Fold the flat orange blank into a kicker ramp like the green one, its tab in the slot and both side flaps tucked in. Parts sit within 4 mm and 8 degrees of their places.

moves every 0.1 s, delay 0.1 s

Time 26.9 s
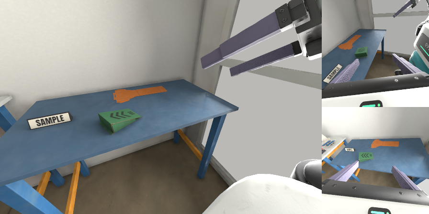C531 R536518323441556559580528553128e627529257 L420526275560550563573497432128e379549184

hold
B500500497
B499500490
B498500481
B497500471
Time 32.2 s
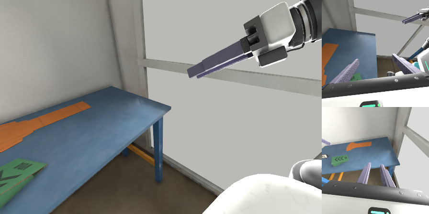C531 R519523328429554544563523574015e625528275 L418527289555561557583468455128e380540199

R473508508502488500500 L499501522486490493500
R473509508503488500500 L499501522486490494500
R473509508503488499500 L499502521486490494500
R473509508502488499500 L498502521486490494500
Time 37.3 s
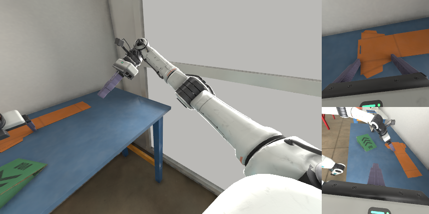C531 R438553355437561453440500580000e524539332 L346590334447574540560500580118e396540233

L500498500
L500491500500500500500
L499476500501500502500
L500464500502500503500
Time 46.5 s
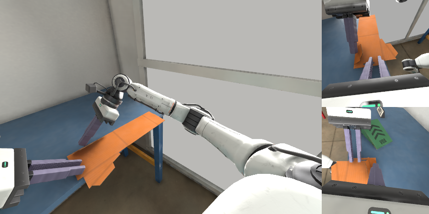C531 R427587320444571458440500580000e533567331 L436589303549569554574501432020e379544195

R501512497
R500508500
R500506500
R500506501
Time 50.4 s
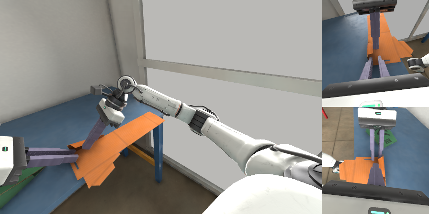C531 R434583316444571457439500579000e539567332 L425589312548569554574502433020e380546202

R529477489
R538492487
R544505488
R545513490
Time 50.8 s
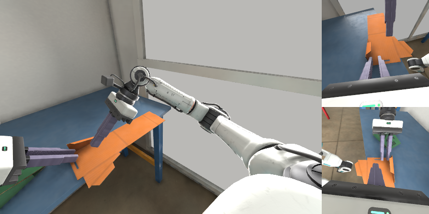C531 R450577311444571458439499579000e553567333 L425589312548569554574502433020e380546202

R540523493
R532531496
R520539498
R507541497
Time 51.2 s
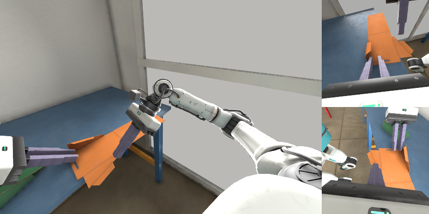C531 R464590309444571457439499579000e571572328 L425589312548569554574502433020e380546202

R494528491
R486511486
R488496489
R493486495
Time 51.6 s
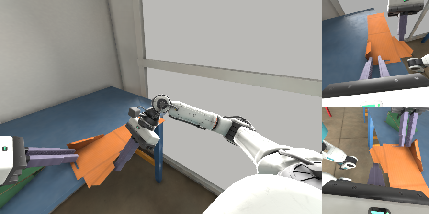C531 R461596304444571457439500579000e569575328 L425589312548569554574502433020e380546202

R495483499
R496484501
R497489502
R498495501
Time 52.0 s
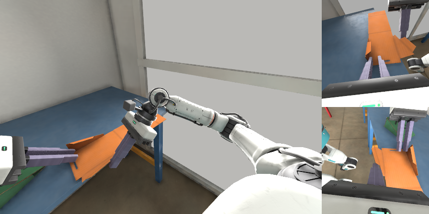C531 R460590304444571457439500579000e566573329 L425589312548569554574502433020e380546202

hold
hold
R499500501
hold
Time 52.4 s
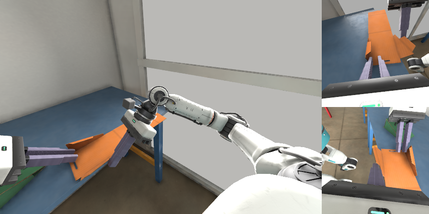C531 R460589304444571457439500579000e565573329 L425589312548569554574502433020e380546202

R495497501498501502500
R490494502497503504500
R486493502499503502500
R483494502502501498500
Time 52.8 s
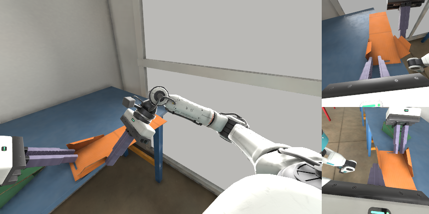C531 R456587304441568457441500581000e564573329 L425589312548569554574502433020e380546202

R481495500502500497500
R480495498
R481496498
R481499500
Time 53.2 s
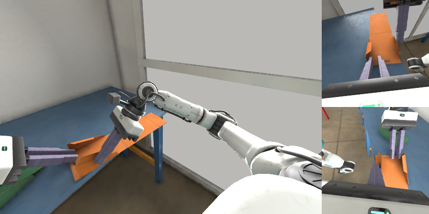C531 R448584303443571458441500581000e553572331 L425589312548569554574502433020e380546202

R483504502
R486509503
R491513504
R495513502
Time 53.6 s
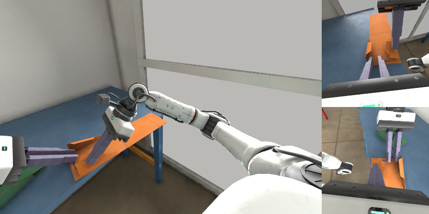C531 R443587304443571458441500581000e549573331 L425589312548569554574502433020e380546202

R497509501
R499505501
R499505501
hold
R499506501
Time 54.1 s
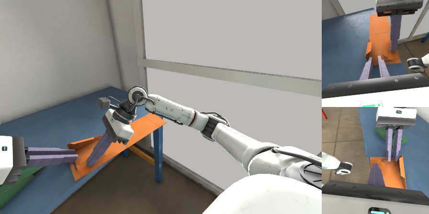C531 R442588304442570458441499581000e549573331 L425589313548569554574502433020e380546202

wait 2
R501497498500502499500
R503489495500503499500
R508485491
R512486490 L500511498
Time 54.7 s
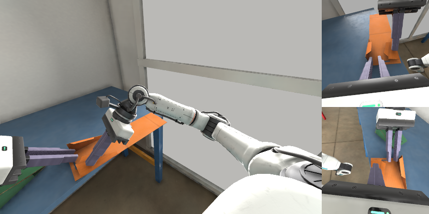C531 R443585302442571460443500582000e550572331 L425589312548569554574502433020e380546202

R513488491 L500502498
R512489493 L501492497
R508490495 L511488488498503500500
R504492497 L522491477499505500500e497491488
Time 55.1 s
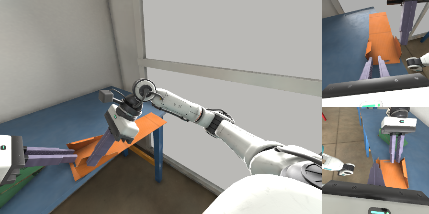C531 R449580298442571460443500582000e553570332 L426587311548570552574500432020e381544201

R500495499 L525499474500504500500
R498497501 L523505477
R496499504 L513515486
R494501506 L504521495
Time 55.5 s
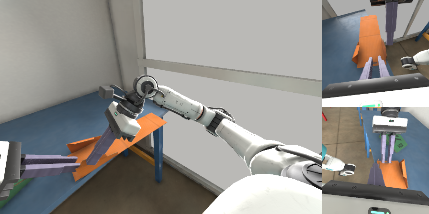C531 R449578298442571460443500582000e552569332 L436587301550570550570500429020e379544195

R492502508 L501515499
R490502511 L500513499
R488503512
R488504512
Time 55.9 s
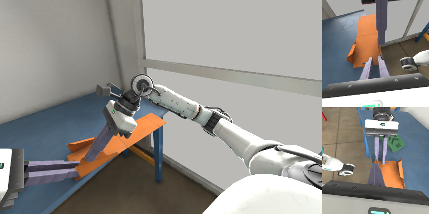C531 R445578302442571460443500582000e549569332 L436589301551569552571501429020e379545194

R489506512
R490510511
R493513507
R497513503
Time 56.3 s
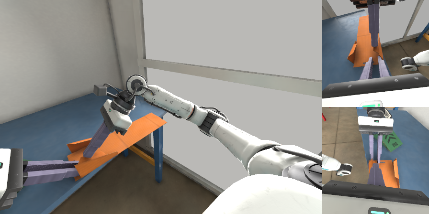C531 R441581306442571459443500582000e546570332 L435589301551569552571501429019e379545194

R500513501
R502514500
R502510498
R501506498
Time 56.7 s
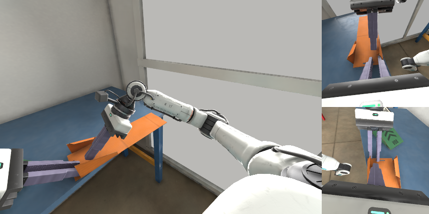C531 R441586306442570460443500582000e548572331 L436589301551569552571500429020e379545194

R501503499
R500501501
R495499506
R491494511500501500500
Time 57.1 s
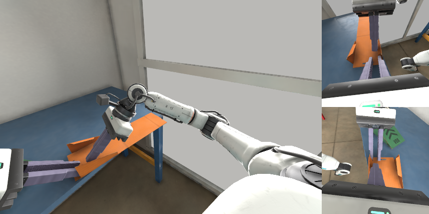C531 R441587306442571460443500582000e548572331 L436589301551569551571500429020e379545195

R500483516500504500500
R513473521500508500500
R526477524500509500500
R534489525500509500500
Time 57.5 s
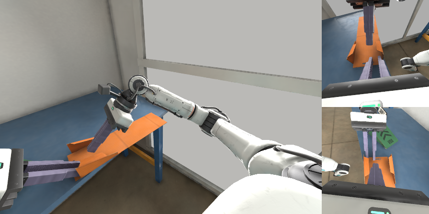C531 R444578314438571465450499587000e553567333 L436589301551569551571500429020e379545195

R541500523499509499500
R545506520499509499500
R547510516500509500500
R547513514500509500500
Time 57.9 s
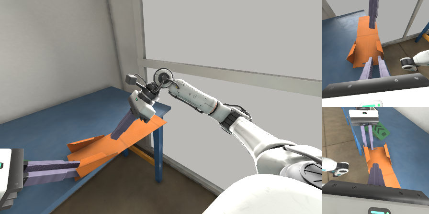C531 R463578324434571474463500593000e576565329 L436589301551569551571500429020e379545194

R545516514500509500500
R542519515500509499500
R536526517499509499500
R527531520499509500500
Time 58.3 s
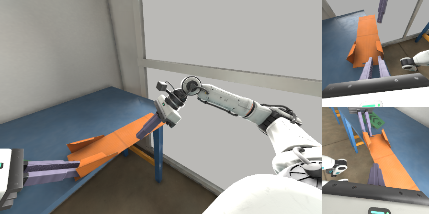C531 R482586330431571484477499597000e600554317 L436589301551569551571500429020e379545195

R514530519
R502526515
R494521512500500499500
R493517509
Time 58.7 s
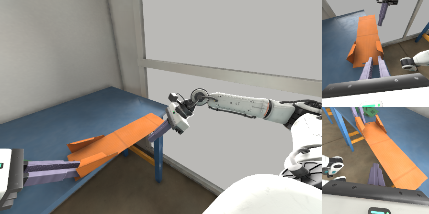C531 R487598337430570488483500599000e602554315 L436589301551569551571500429020e379545194

R495509505
hold
hold
hold
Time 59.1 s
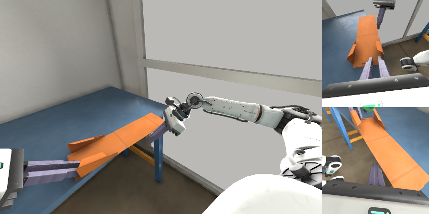C531 R486601339430571488483500599000e601557316 L436589301551569551571500429020e379545195

R500484502
R499467503
R496458499
R492457495500499500500
